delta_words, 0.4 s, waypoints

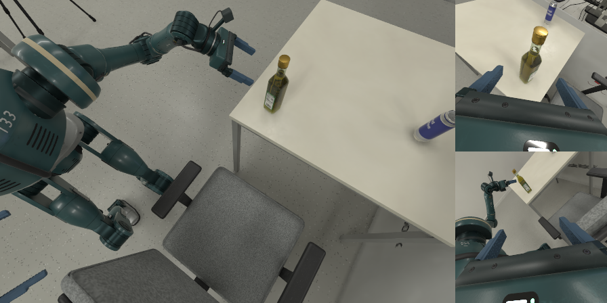R -368 384 -11, 65 45 62, 48 39 -79, 110. L 47 501 485, 82 56 -8, -9 -1 -100, 110. Camera 1427, -4 92 38, 100 4 0

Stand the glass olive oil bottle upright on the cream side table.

R up 1 L left 12 up 10 away 2 tipaway 0
